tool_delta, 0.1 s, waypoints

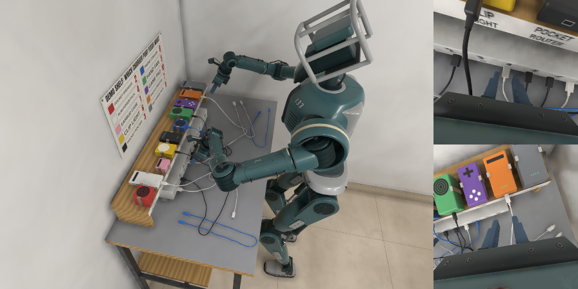R -26 855 1270, -41 90 15, 33 -1 95, 28. L -122 1013 912, -50 86 11, 21 0 98, 28. Base. Camera 1060, -1 71 71, 100 1 0

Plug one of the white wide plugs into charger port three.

R481530503487502525500 L513499456500500500500 B500500500
